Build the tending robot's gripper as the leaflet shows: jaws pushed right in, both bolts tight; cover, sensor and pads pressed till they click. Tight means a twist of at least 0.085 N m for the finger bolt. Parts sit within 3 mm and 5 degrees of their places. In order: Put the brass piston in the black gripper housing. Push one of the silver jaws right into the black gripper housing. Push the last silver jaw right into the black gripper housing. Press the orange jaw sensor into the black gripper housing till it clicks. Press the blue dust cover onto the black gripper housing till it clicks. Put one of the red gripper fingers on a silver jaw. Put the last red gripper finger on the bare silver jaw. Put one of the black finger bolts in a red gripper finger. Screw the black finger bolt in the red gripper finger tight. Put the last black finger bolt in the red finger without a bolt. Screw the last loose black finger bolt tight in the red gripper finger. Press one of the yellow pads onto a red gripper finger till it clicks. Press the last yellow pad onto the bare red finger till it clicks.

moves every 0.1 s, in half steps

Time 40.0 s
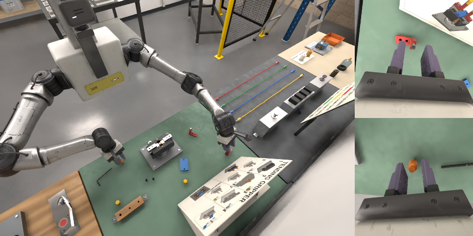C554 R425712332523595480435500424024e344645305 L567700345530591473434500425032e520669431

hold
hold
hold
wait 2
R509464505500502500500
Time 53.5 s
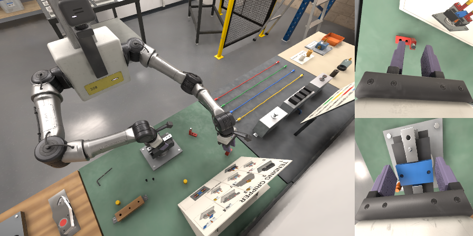C554 R478692350533592523557500418072e385647314 L567701345531591473434500425032e519669431

R429444472498550504460e433444469 L498548499
R406466464498564504460e411454467 L498544499
R392480461500572504500 L499542502
R387482461500574504500 L499534502500500500468
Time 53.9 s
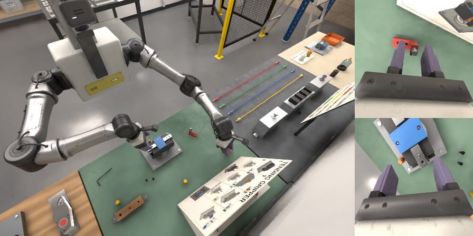C554 R460683343538592507519500402063e368638308 L567710345530591473434500425032e518673431

R387486461501574507466 L500526500
R387484461502572505500
R388486459502574505500
R388486459502574505500e411478501
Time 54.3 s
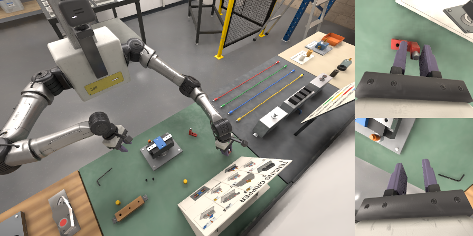C554 R438680335534593489467501406029e348635305 L567713345530591473434500425021e517674431

R391486463502570505500
R400486466502564505500
R437492478503540504500
R475498491501516503500
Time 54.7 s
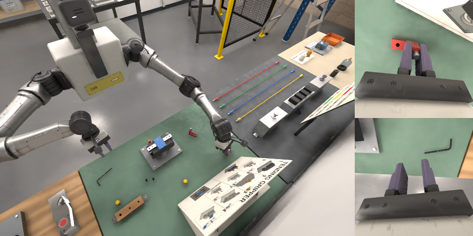C554 R419677328525594477431501427029e332632306 L567713345530591473434500425011e517674431

hold
hold
L481472501
L459448505500502500500
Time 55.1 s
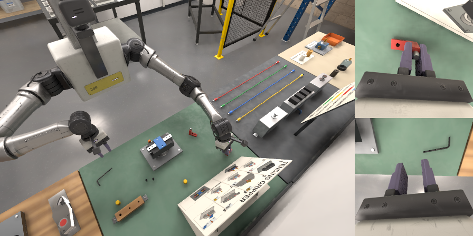C554 R418677328523594477430500428029e332632306 L566712345530592473434500425011e518674432

L434440510500506500500
L414454514500508500500
L400462513500508500500
L396466513501506503500
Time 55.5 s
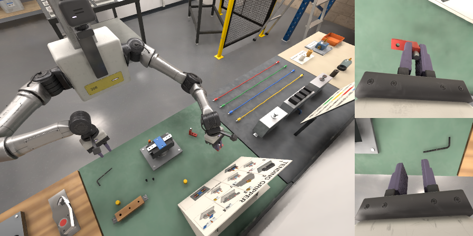C554 R418677328523595477430500428029e332632306 L549701347530591471430500428011e520675439

L396464513501506503500
L396466513502508501500
L398466514502508501500
L398466514502508501500
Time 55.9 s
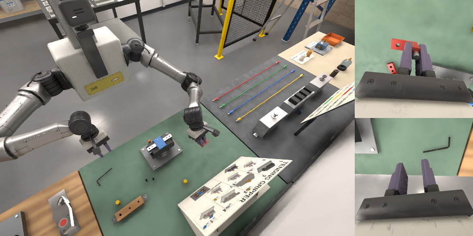C554 R418677328523595477430500428029e332632306 L528694349528591470427500432011e520676441

L399464512500508500500
L396464513500508500500e499488484
L396466513501508503500e506470480
L396464513501508503500e512448477
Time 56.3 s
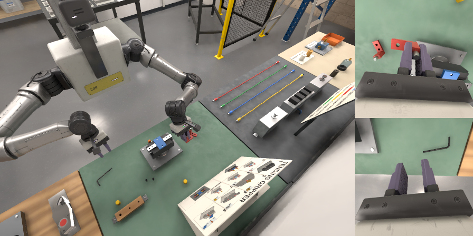C554 R418677328523595477430500428029e332632306 L507687352526591469423500436011e520674438

L396464513502508501500e512436472
L399470512500508500500e510430469
L412488513502506501500e502448470
L431506511502504501500e495478475
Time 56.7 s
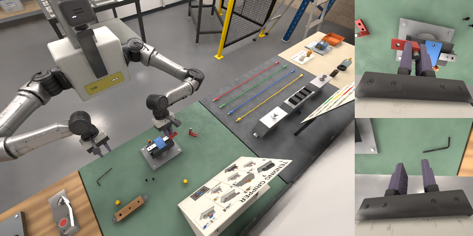C554 R418677328523595477430500428029e332632306 L488681354525591467420500440011e522662432

L459510505
L483506502499502502500
hold
hold
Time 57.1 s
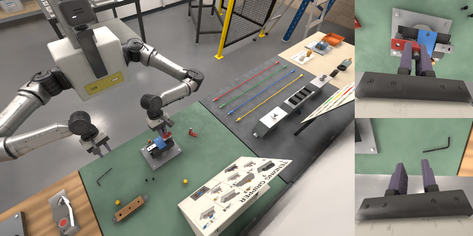C554 R418677328523595477430500428029e332632306 L482682355524591467419500441011e521662431

hold
hold
L499506497
L499512497
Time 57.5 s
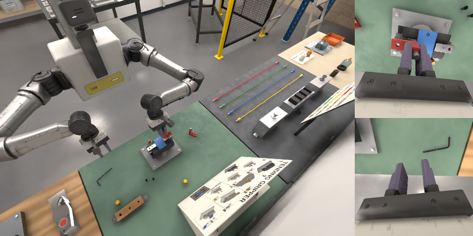C554 R418677328523595477430500428029e332632306 L482683354524591467419500441011e521662431

L499516497
L500514500
L500514500
L500514500
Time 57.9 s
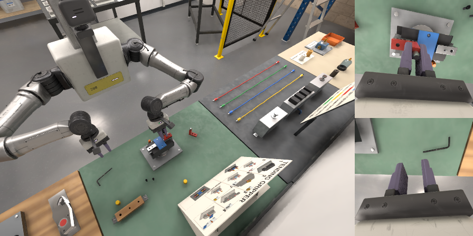C554 R418677328523595477430500428029e332632306 L482686354524591467419500441011e521664431

L500510500
hold
hold
L500502500500500500515
L498500499500500500510
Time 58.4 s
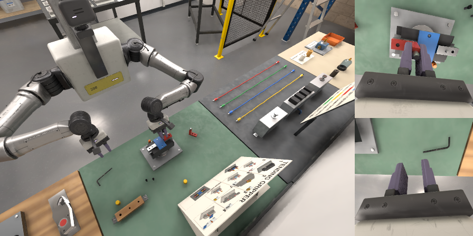C554 R418677328523595477430500428029e332632306 L482687354524591467419500441011e521664431

hold
hold
hold
hold
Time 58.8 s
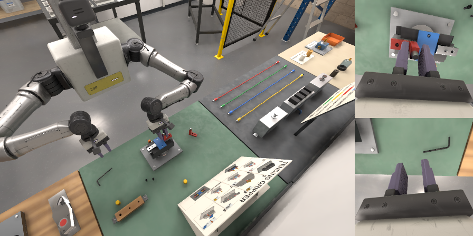C554 R418677328523595477430500428029e332632306 L482687354524591467419500441021e521664431

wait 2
L500470500
L504440502e507454490
L516422508502492501500e517422498
L533428519502484501517e526410518
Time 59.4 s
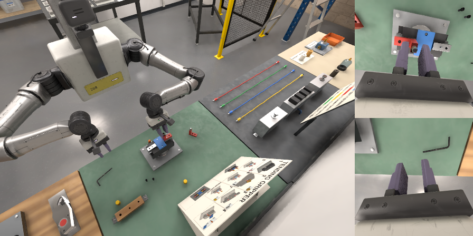C554 R418677328523595477430500428029e332632306 L483677355524592468420500440021e522656430

L557462534504476502500e528442542
L575502546504472502500
L582534550504470505500
L582544550503470504500
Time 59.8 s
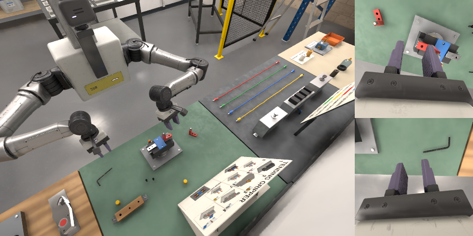C554 R418677328523594477430500428029e332632306 L494674362528592474431500428037e528650441

L581550549503470504500
L577556547504470502500
L570566543503472504500
L559574538501474503500
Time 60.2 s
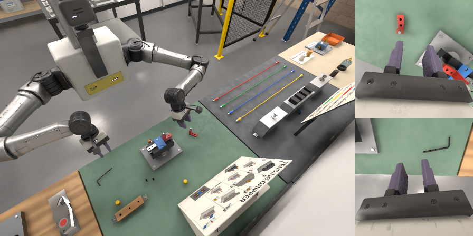C554 R418677328523595477430500428029e332632306 L512686373530594482450500414038e530655455

L544578528501478503500
L526572518502482501500
L512546506
L504518502500496500500
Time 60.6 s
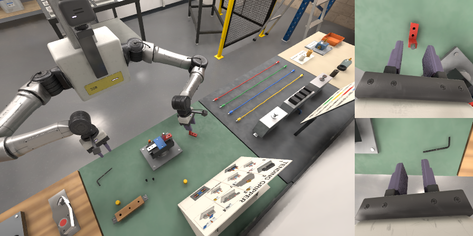C554 R418677328523595477430500428029e332632306 L518700377531594487461500408038e530660461

hold
hold
L500518500
L498536499500498500500e498508499
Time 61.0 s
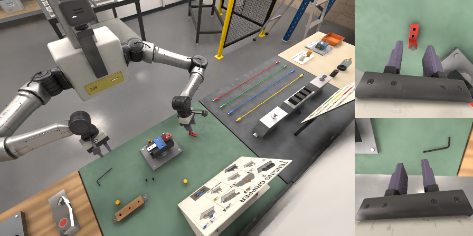C554 R418677328523595477430500428029e332632306 L519701377531594487461500408038e530661461

L497546501
L500540500
L500538500
L500534500
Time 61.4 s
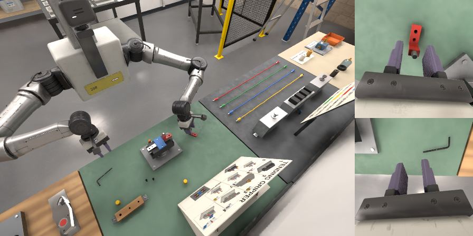C554 R418677328523595477430500428029e332632306 L518710377531594487462500407038e529664461

L500520500
L500508500
hold
L500500500500500500462
hold
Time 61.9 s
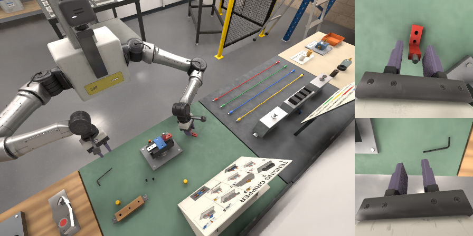C554 R418677328523595477430500428029e332632306 L518713377531594487462500407038e529665461

hold
hold
hold
hold
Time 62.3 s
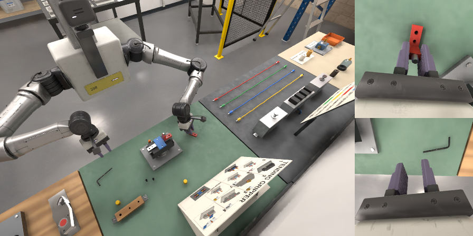C554 R418677328523595477430500428029e332632306 L518713377531594487462500407019e529665461

hold
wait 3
L498458499500518500500
L496414495500538500500
L491384491500552500500
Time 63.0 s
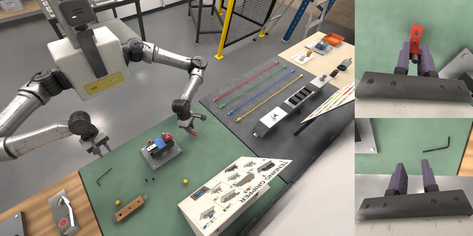C554 R418677328523595477430500428029e332632306 L518705377529594483451500413018e530661462

L484384487500556500500
L473386479500560500500
L462392473500562500500e506448480
L451402465500568500500
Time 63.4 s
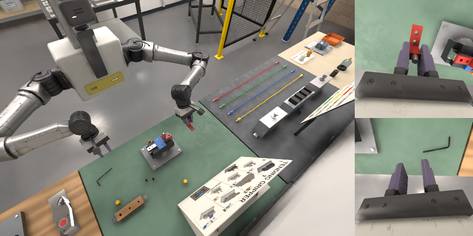C554 R418677328523595477430500428029e332632306 L514684374521594474423500436018e532651461

L439418457500572500500
L428438451500574500500
L423456448500574500500
L421476448500574500500
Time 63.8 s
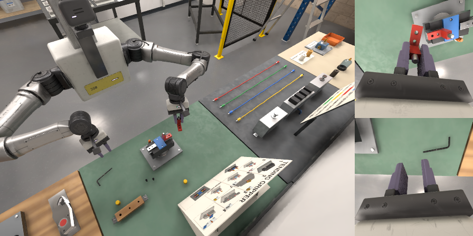C554 R418677328523595477430500428029e332632306 L499668363504594467401500488018e530646450

L420488447499576502500
L420498447499576502500
L420508449500574500500
L424526451500574500500
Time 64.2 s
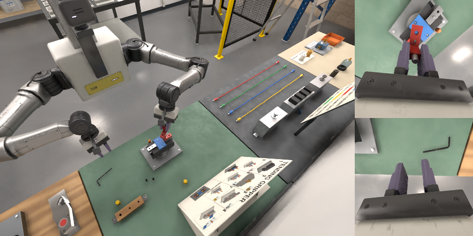C554 R418677328523595477430500428029e332632306 L483667352487594470409500541018e526647435

L428546456500572500500
L445568467499566502500
L463580481499554502500
L483556493500532500500
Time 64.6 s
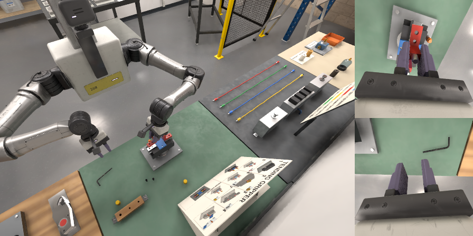C554 R418677328523595477430500428029e332632306 L472677345475594478433500575018e520654425

L496524498498512499500
L503500499498502499500
hold
hold
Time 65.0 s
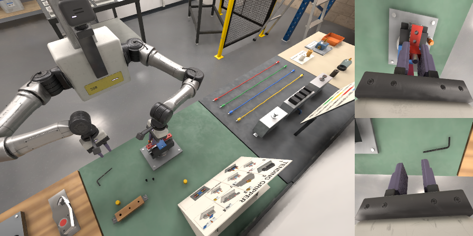C554 R418677328523595477430500428029e332632306 L471682345473594480441500581018e520656425

L500506500
L501510498
L501514498
L501514498
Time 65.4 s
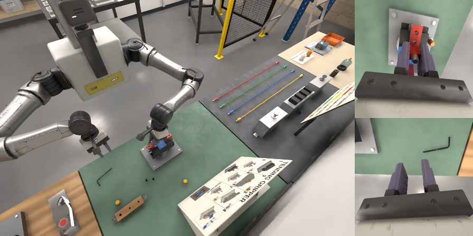C554 R418677328523595477430500428029e332632306 L471684344473594480441500581018e520656425

L501516498
L500514500
L501510498
hold
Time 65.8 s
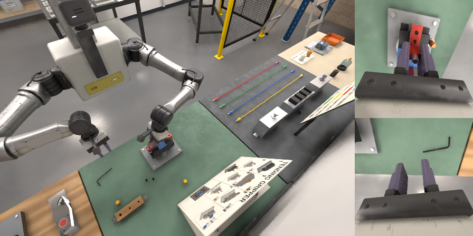C554 R418677328523595477430500428029e332632306 L471686345473594480441500581018e520658425

hold
L501502498500500500514
L498500499500500500510
hold
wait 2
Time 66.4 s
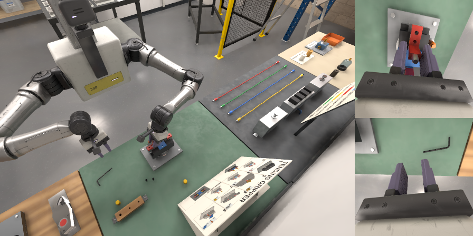C554 R418677328523595477430500428029e332632306 L471686344473594481441500581027e520658425

hold
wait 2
L500464500
L500432496501500498500
L502422470504500493500
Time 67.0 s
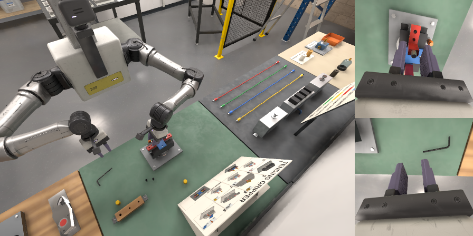C554 R418677328523595477430500428029e332632306 L471680344473594480441500581028e520654424

L503444443508500489500
L501488417511500483500
L499532402512500481500
L501564403513500480500
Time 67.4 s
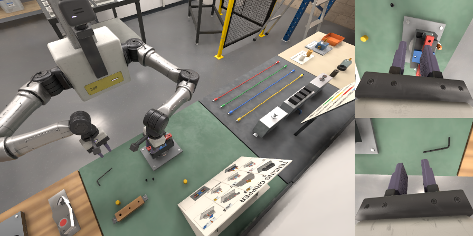C554 R418677328523595477430500428029e332632306 L471676329483598488441500581028e510647409

L501578412512500481500
L502592427511500483500
L503604443510500485500
L503608463508502484500
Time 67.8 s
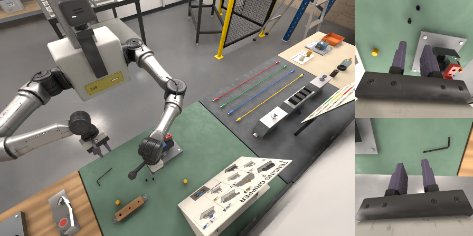C554 R418677328523595477430500428029e332632306 L472693314494600497441499581028e495650394

L501600480506502488500
L502566492502500492500
L501528498500500496500
hold
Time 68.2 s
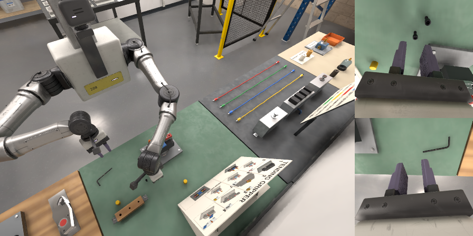C554 R418677328523595477430500428029e332632306 L472707311500600500441500581028e488655391

hold
L500518500
L500534500
L501540503
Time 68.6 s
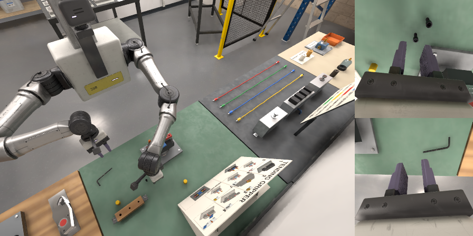C554 R418677328523595477430500428029e332632306 L472710311500600500442500581028e488657391

L501532503
L500520500
hold
hold
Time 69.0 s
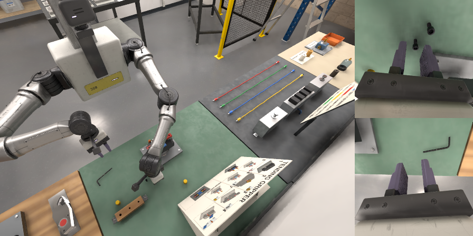C554 R418677328523595477430500428029e332632306 L472715311500600500442500581028e487659391

L500500500500500500472
hold
hold
hold
hold
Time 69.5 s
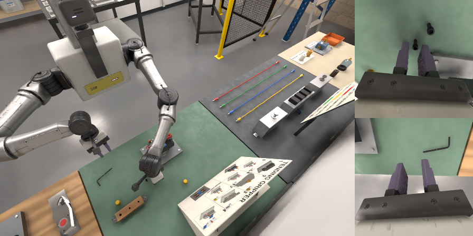C554 R418677328523595477430500428029e332632306 L472715311500600500442500581020e487659391

hold
hold
hold
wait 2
L501460503500486500500
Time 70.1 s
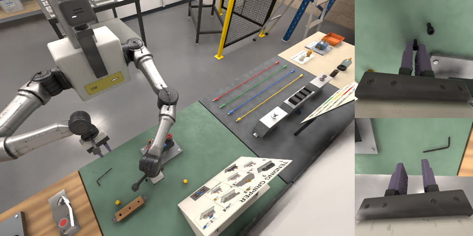C554 R418677328523595477430500428029e332632306 L472715311500600500441500581009e487659391

L502422505500472500500
L506396510500462500500
L509398521500456500500
L512400533500452500500
